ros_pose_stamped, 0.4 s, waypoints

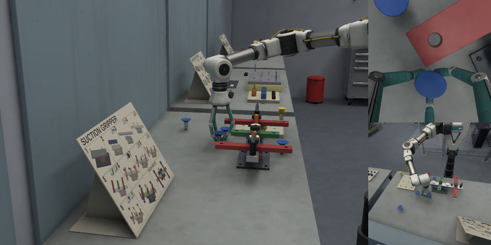R 619 -188 49, 0 0 -100, -49 87 0, 13, tips 0 -12 198, 11 7 199, -11 6 199. Base. Camera 455 1519 603, 17 -95 -27, -98 -18 0
pose: {position: {x: 0.6186, y: -0.1883, z: 0.0492}, orientation: {x: 0.256, y: -0.967, z: 0.001, w: 0.001}}
gripper: {position: 0.0131}
thumb: {thumb_x: 0.0000, thumb_y: -0.0124, thumb_z: 0.1982}
index: {index_x: 0.0115, index_y: 0.0068, index_z: 0.1986}
middle: {middle_x: -0.0113, middle_y: 0.0065, middle_z: 0.1987}
base: {forward: 0.0000, left: 0.0000, turn_left: 0.000}

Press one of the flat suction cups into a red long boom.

pose: {position: {x: 0.6184, y: -0.1883, z: 0.0651}, orientation: {x: 0.256, y: -0.967, z: 0.001, w: 0.002}}
gripper: {position: 0.0000}
thumb: {thumb_x: 0.0000, thumb_y: 0.0021, thumb_z: 0.1931}
index: {index_x: -0.0075, index_y: -0.0042, index_z: 0.1901}
middle: {middle_x: 0.0076, middle_y: -0.0045, middle_z: 0.1903}
base: {forward: 0.0001, left: 0.0000, turn_left: 0.000}
